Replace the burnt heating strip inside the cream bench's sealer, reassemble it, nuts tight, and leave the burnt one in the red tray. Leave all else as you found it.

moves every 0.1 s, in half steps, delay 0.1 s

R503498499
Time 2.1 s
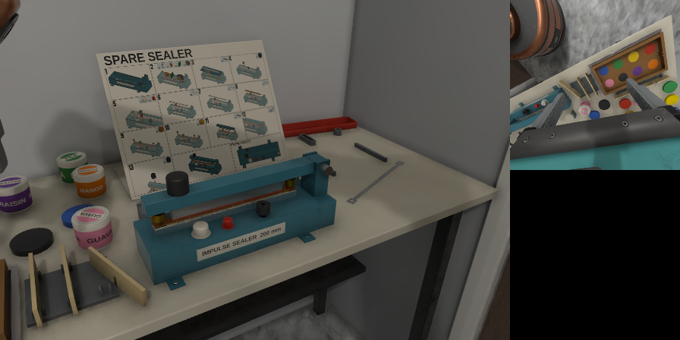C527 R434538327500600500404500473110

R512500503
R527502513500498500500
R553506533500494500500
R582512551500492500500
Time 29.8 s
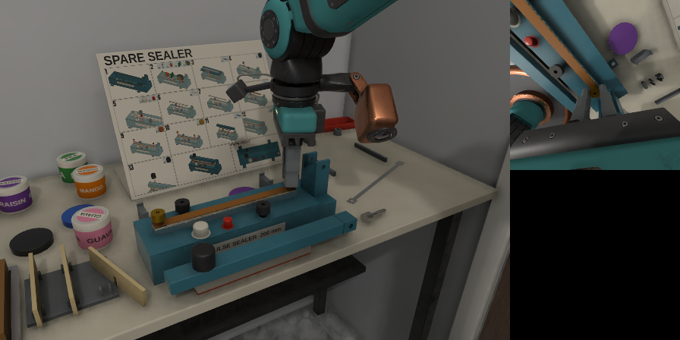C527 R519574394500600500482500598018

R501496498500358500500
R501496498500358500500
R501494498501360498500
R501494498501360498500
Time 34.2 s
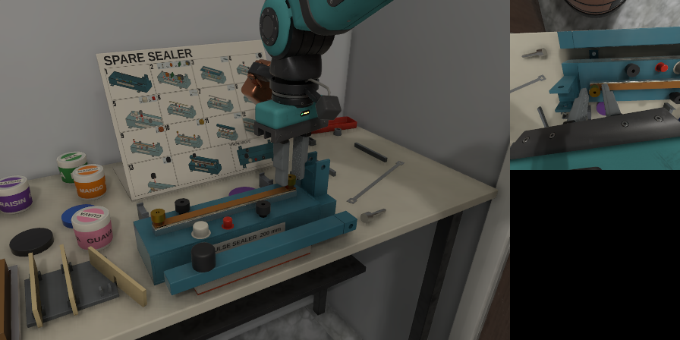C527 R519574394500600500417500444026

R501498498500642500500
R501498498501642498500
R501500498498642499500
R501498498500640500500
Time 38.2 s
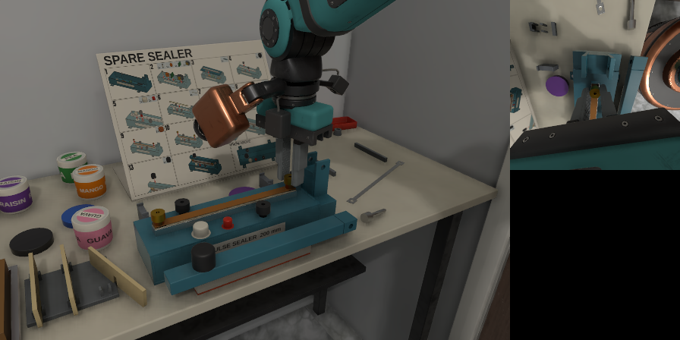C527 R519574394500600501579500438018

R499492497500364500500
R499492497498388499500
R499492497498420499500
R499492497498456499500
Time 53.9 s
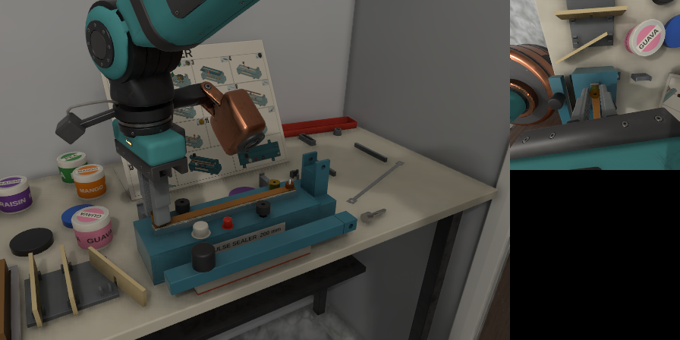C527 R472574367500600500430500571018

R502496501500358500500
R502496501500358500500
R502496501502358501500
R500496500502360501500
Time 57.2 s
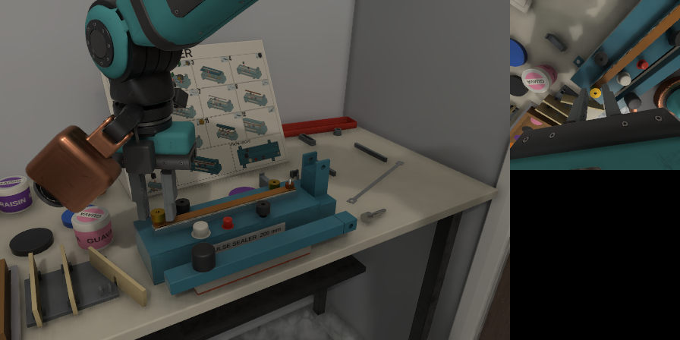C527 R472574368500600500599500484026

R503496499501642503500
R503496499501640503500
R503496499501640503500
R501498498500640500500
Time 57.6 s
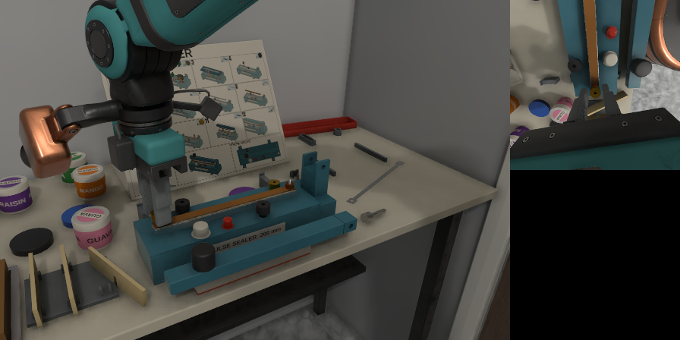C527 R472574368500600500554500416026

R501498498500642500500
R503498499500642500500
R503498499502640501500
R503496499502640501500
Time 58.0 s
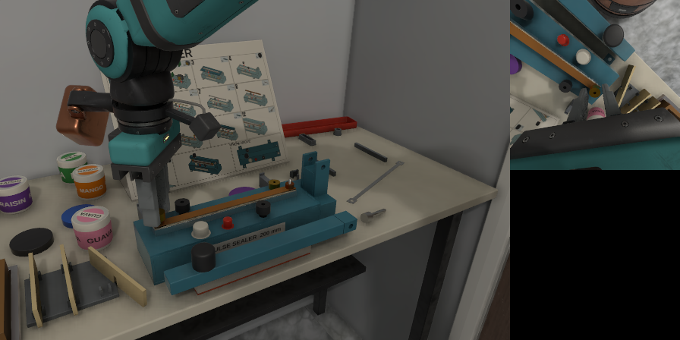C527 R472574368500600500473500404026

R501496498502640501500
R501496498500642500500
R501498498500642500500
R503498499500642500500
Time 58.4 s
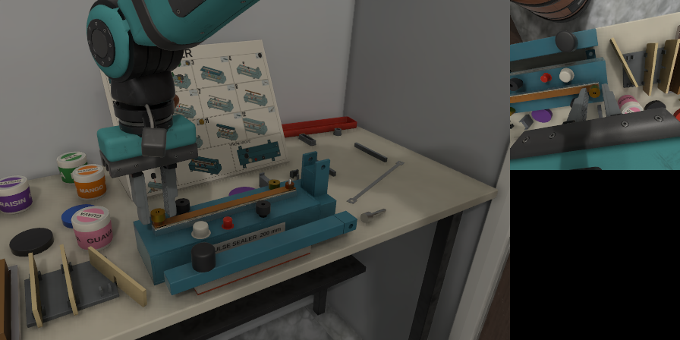C527 R472574368499600500411500455026

R503498499500640500500
R503498499500640500500
R501498498500640500500
R501498498500640500500
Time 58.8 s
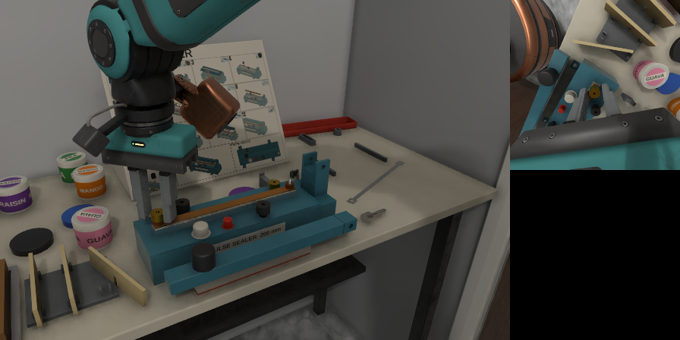C527 R472574368499600500407499536026

R503496499500640500500
R503496499498642499500
R503496499498642499500
R501498498500636500500
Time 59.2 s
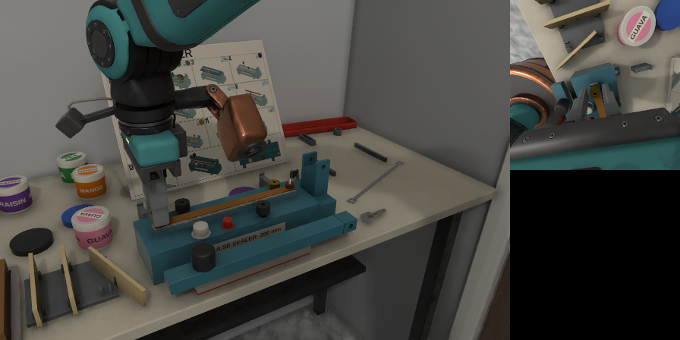C527 R472574368500600501464499593026

R501498498500612500500
R503498499499578502474
R503498499499528502500
R503498499500480500500
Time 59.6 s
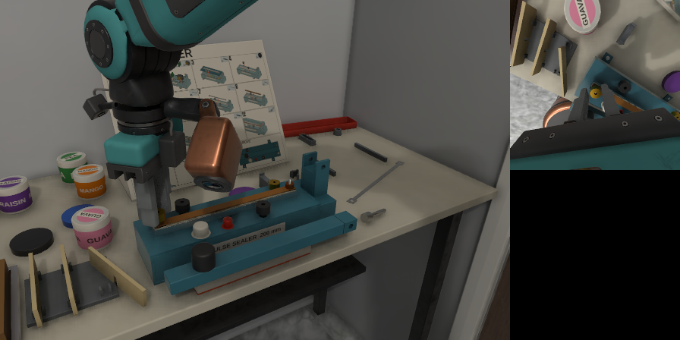C527 R472574368500600500532500595018

R503496499500428500500
R503496499500390500500
R503496499500368500500
R503496499500360500500
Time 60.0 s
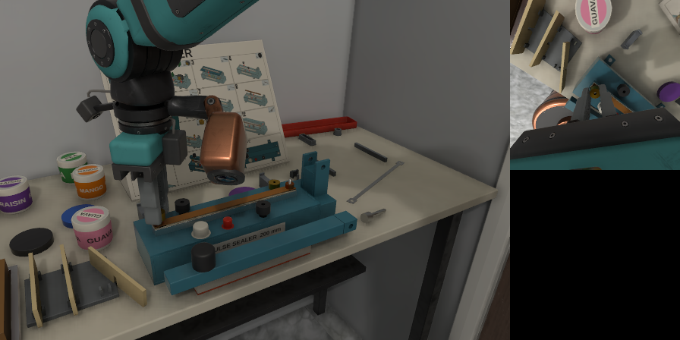C527 R472574368500600500505500600017

R503496499501360498500
R503496499502358501500
R503496499502360501500
R502496501502360501500
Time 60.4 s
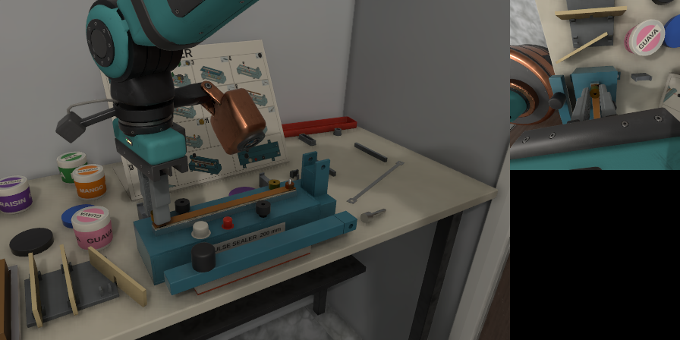C527 R472574367500600500429500571017

R502494501502360501500
R500494500502358501500
R500494500502358501500
R500494500502358501500
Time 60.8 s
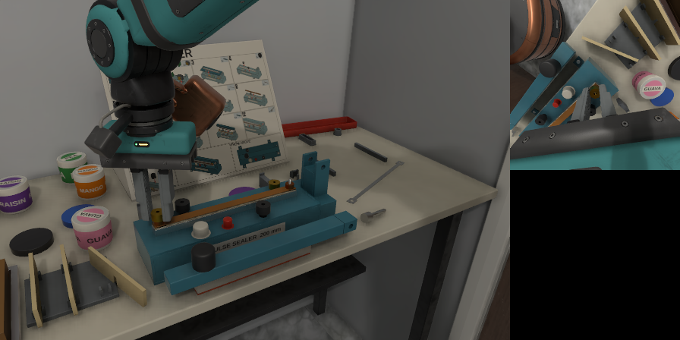C527 R472574367500600500400500495017

R500494500502360501500
R500494500500360500500
R500494500500360500500
R500494500499358502500
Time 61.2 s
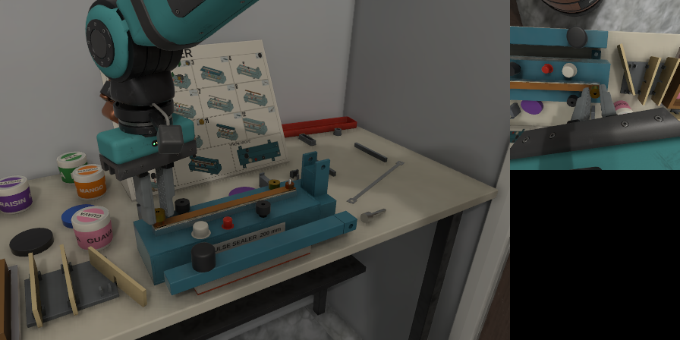C527 R472574367501600500436500423017

R500492500499358502500
R500492500499358502500
R500492500499360502500
R498492499499360502500
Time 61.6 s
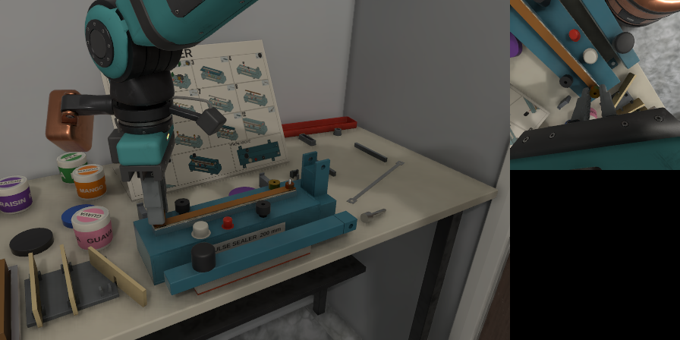C527 R472574368501600500515500401017

R498492499499360502500
R499492497499358502500
R499492497498358499500
R501492498498358499500
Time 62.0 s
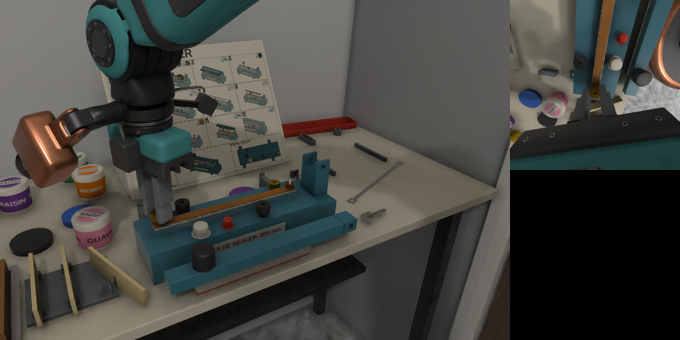C527 R472574368500600501583500445017

R501490498498360499500
R501490498500364500500
R501490498500388500500
R501490498500420500500
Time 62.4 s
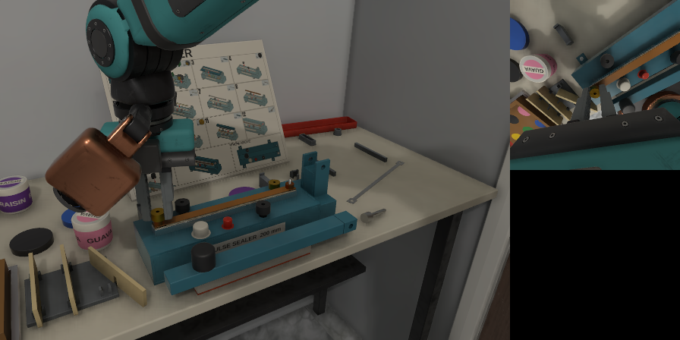C527 R472574368500600500597500524017

R501490498500456500500
hold
hold
hold
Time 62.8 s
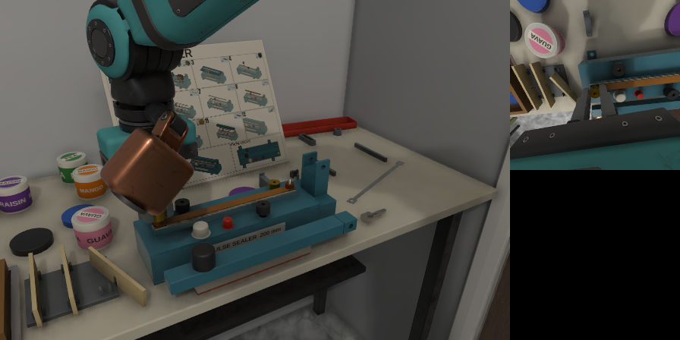C527 R472574368500600500582500558017

hold
R501490498500518500510
R501490498500540500509
R501492498500578500500
R503500499500608500500
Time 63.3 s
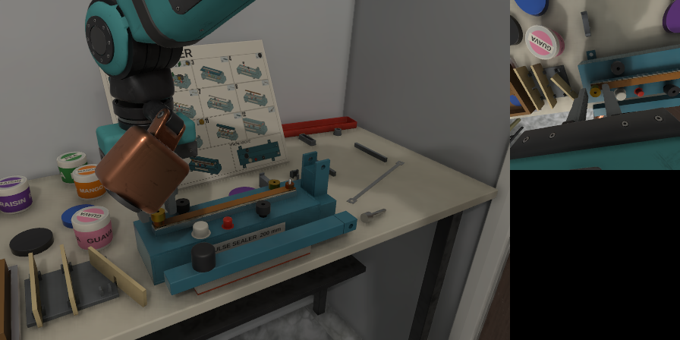C527 R472573367500600500586500551027

R503500499500632500500
R503500499499640502500
R503498499499642502500
R503498499501640503500
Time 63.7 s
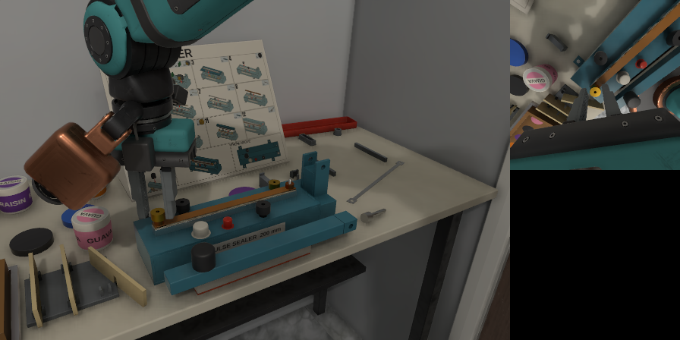C527 R472573367500600500599500484026

R501498498502640501500
R501498498502640501500
R501498498500642500500
R503498499499642502500
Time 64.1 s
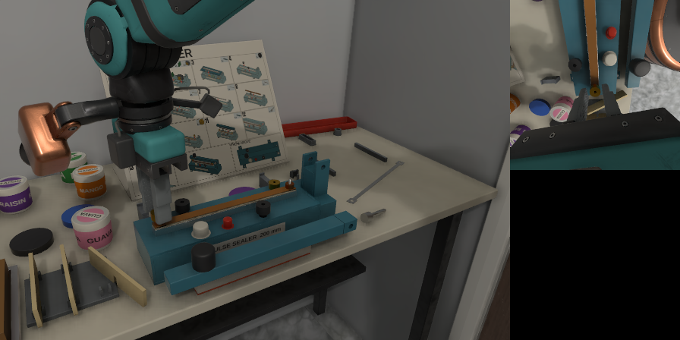C527 R472573367500600500554500416026

R503498499502642501500
R503498499502640501500
R501498498502640501500
R501498498500640500500
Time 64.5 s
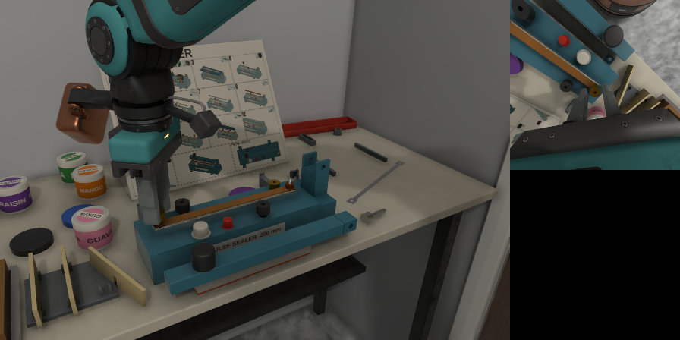C527 R472573368500600500474500404026

R503498499500642500500
R503498499500642500500
R503498499502640501500
R501498498502640501500
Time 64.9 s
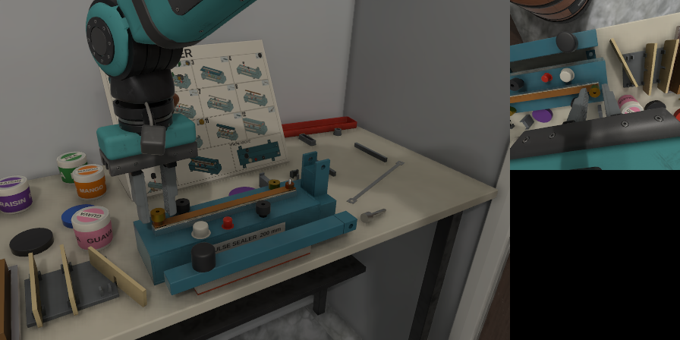C527 R472574368500600500411500455026

R501498498500640500500
R501498498500642500500
R503498499498642499500
R503498499500640500500
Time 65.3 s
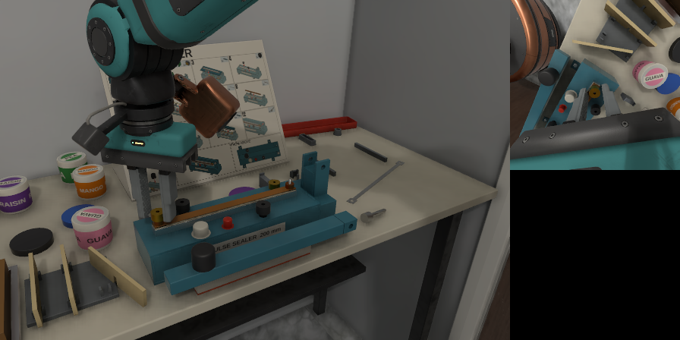C527 R472574367499600500407499536026

R503498499500640500500
R503498499500640500500
R501498498500642500500
R501498498500636500500
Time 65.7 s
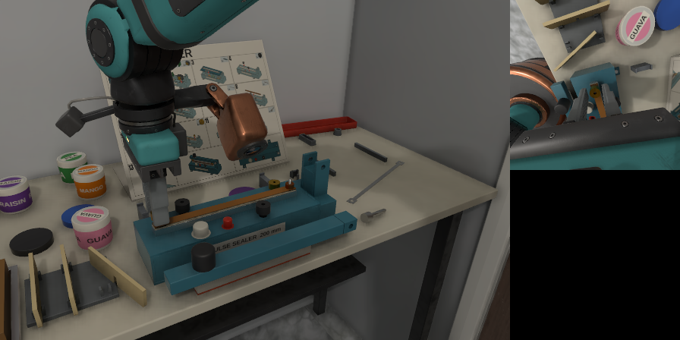C527 R472574367500600501464499593026

R500498500500612500500
R503498499499578502474
R503498499499528502500
R503498499499480502500
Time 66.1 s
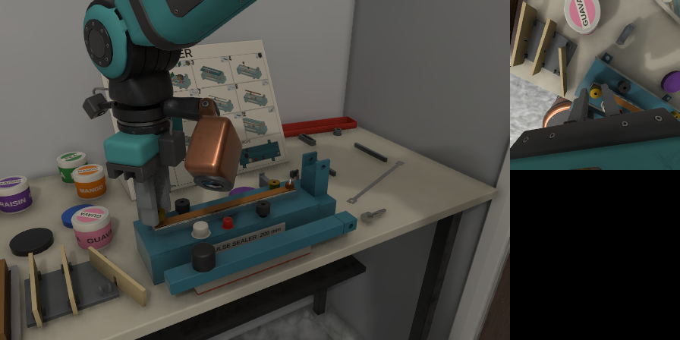C527 R472574368500600501532499595018

R503498499498428499500
R503498499498390499500
R503496499500368500500
R503496499500360500500
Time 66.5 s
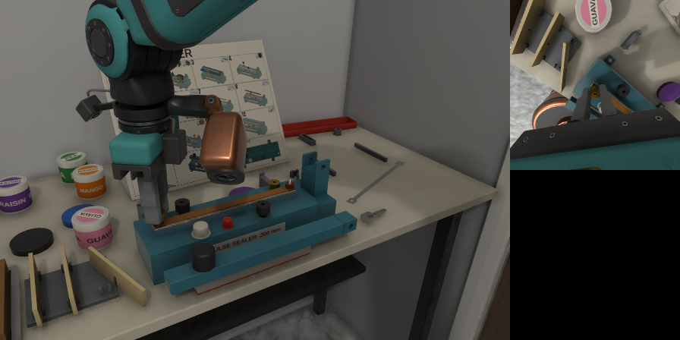C527 R472574368500600500505500600017

R503496499500360500500
R503496499500360500500
R503496499500360500500
R502496501502358501500
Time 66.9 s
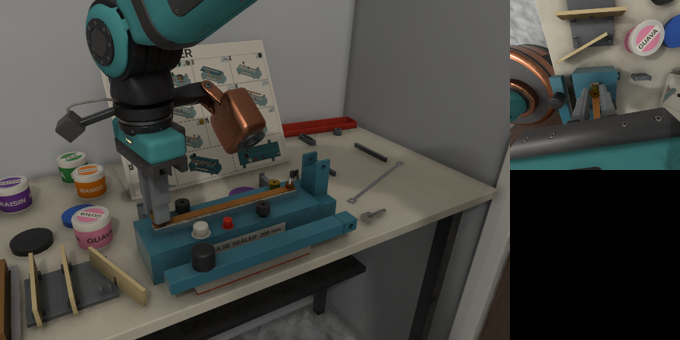C527 R472574367500600500430500571017

R502496501502358501500
R502496501502358501500
R500494500502360501500
R500494500500360500500
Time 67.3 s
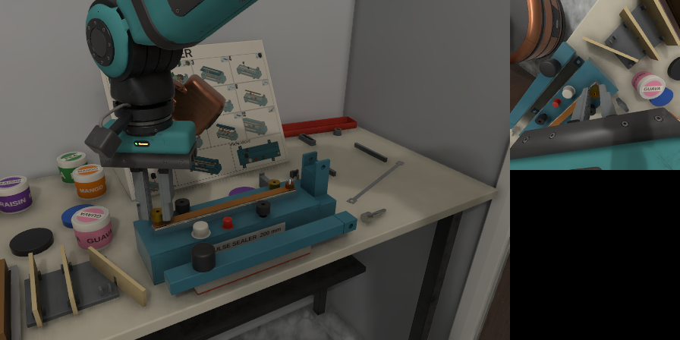C527 R472574367500600500400500495017

R500494500500360500500
R500494500500358500500
R500494500501358503500
R500494500501358503500
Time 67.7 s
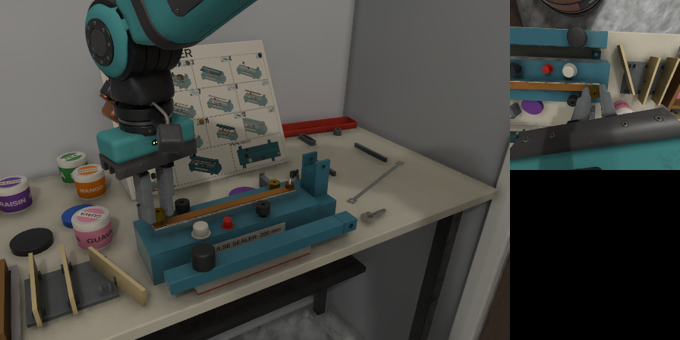C527 R472574367501600500436500423017

R500494500499360502500
R500494500499360502500
R498492499499360502500
R498492499499358502500
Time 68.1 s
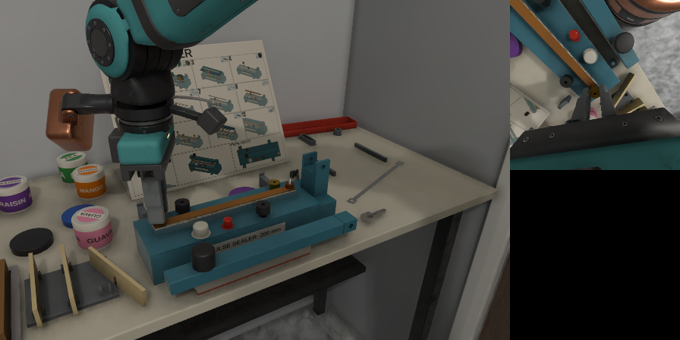C527 R472574368500600500515500401017

R498492499500358500500
R499492497500358500500
R499492497498360499500
R499492497498360499500
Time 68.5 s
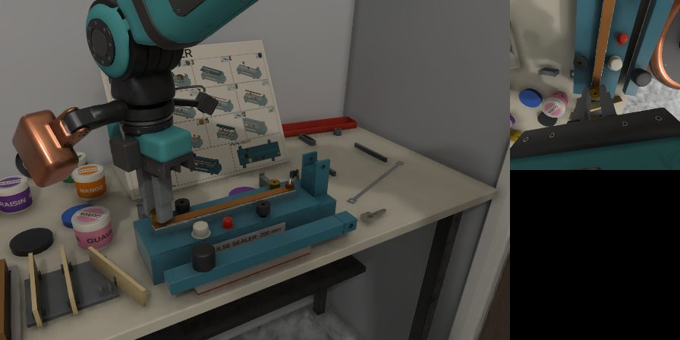C527 R472574368500600501583500445017

R501492498498360499500
R501492498498364499500
R501490498498388499500
R501490498498420499500
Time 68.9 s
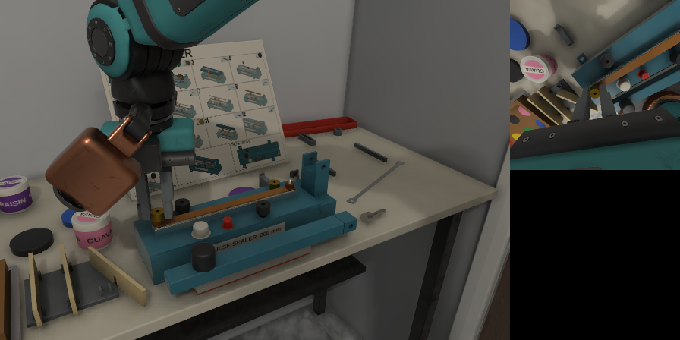C527 R472574368500600501597500524017

R501490498500456500500
R501490498500480500500
hold
hold
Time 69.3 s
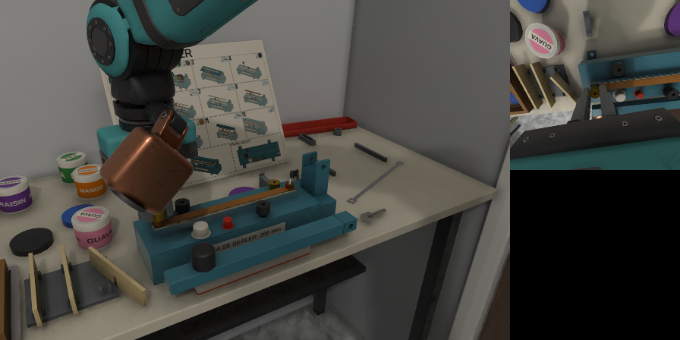C527 R472574368500600500582500557017

hold
R501490498500518500510
R501492498500540500509
R502494496500578500500
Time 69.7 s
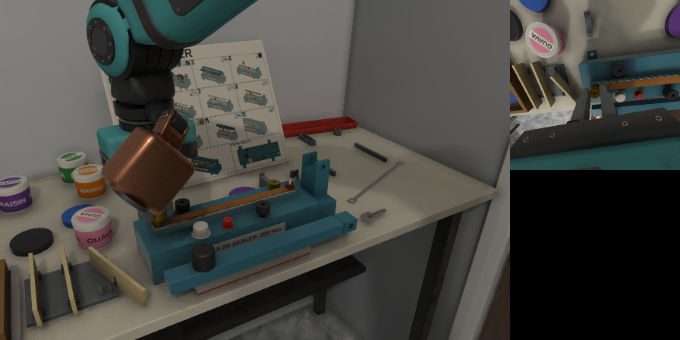C527 R472573368500600500582500557027

R503500499500608500500
R503500499500632500500
R503498499500640500500
R503498499500642500500
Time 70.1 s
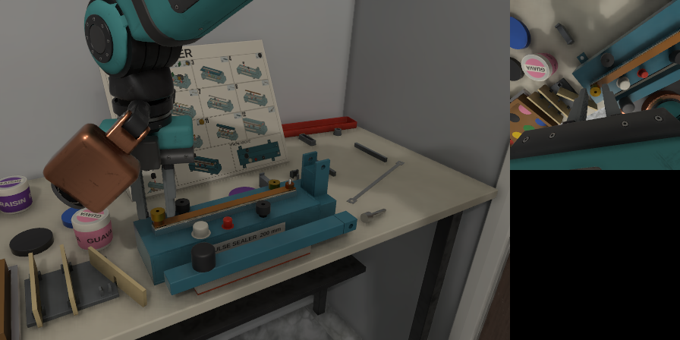C527 R472573368500600500600500505026

R503498499502640501500
R503498499502640501500
R501498498501640503500
R501498498501642503500
